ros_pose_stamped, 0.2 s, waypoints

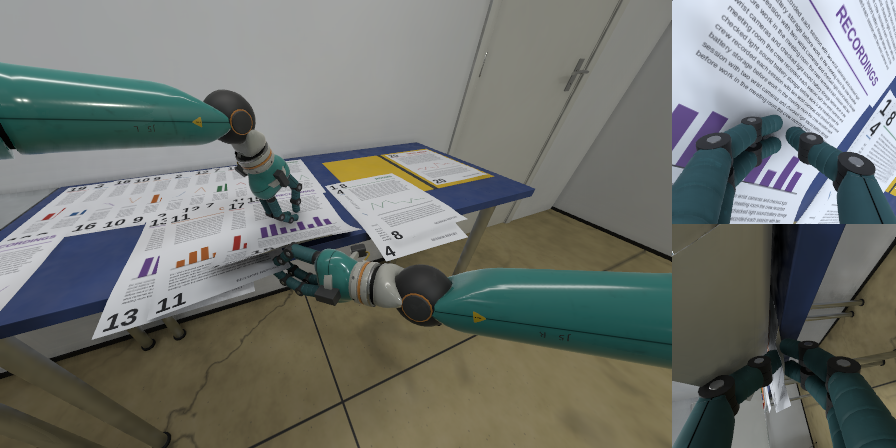R 479 94 754, 46 85 -26, -11 -23 -97, 0, tips 0 -9 147, 12 4 148, -12 5 148. L 639 101 769, 36 -24 -90, 77 -48 43, 3, tips 0 10 145, 12 -9 147, -12 -10 147. Base. Head 0 35. Camera 196 0 1042, 82 0 -57, 0 -100 0
right_pose: {position: {x: 0.4787, y: 0.0937, z: 0.7545}, orientation: {x: -0.769, y: 0.191, z: -0.152, w: 0.591}}
right_gripper: {position: 0.0000}
right_thumb: {thumb_x: 0.0000, thumb_y: -0.0089, thumb_z: 0.1469}
right_index: {index_x: 0.0115, index_y: 0.0043, index_z: 0.1480}
right_middle: {middle_x: -0.0115, middle_y: 0.0055, middle_z: 0.1478}
left_pose: {position: {x: 0.6386, y: 0.1008, z: 0.7695}, orientation: {x: 0.853, y: 0.472, z: 0.101, w: 0.196}}
left_gripper: {position: 0.0028}
left_thumb: {thumb_x: 0.0000, thumb_y: 0.0103, thumb_z: 0.1455}
left_index: {index_x: 0.0115, index_y: -0.0095, index_z: 0.1466}
left_middle: {middle_x: -0.0115, middle_y: -0.0096, middle_z: 0.1468}
base: {forward: 0.0000, left: 0.0000, turn_left: 0.000}
head: {pan: 0.000, tilt: 0.611}

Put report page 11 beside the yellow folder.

right_pose: {position: {x: 0.4563, y: 0.0829, z: 0.7591}, orientation: {x: -0.769, y: 0.191, z: -0.152, w: 0.591}}
right_thumb: {thumb_x: 0.0000, thumb_y: -0.0025, thumb_z: 0.1441}
right_index: {index_x: 0.0115, index_y: -0.0010, index_z: 0.1454}
right_middle: {middle_x: -0.0115, middle_y: 0.0000, middle_z: 0.1452}
left_pose: {position: {x: 0.6378, y: 0.1014, z: 0.7671}, orientation: {x: 0.854, y: 0.473, z: 0.100, w: 0.195}}
left_gripper: {position: 0.0068}
left_index: {index_x: 0.0115, index_y: -0.0149, index_z: 0.1485}
left_middle: {middle_x: -0.0115, middle_y: -0.0125, middle_z: 0.1481}
base: {forward: 0.0002, left: -0.0002, turn_left: 0.000}
